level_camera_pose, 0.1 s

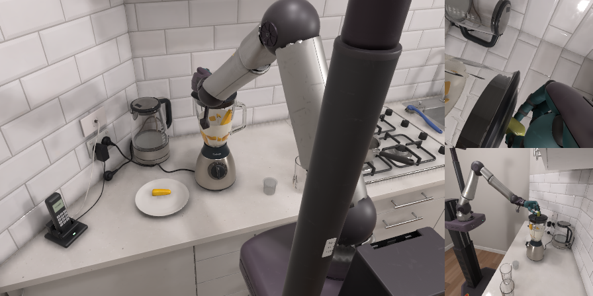R -21 479 1019, 49 34 81, -86 0 52, 9, tips 16 30 125, 16 63 125, 7 44 66, -10 42 59, -22 41 54. Camera 1805, 1 59 81, 100 -1 0
R495620505549534581414500552009t500500500i500500500m500500500r500500500l500500500

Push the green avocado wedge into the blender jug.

R495620505549534581414500552007m500500499
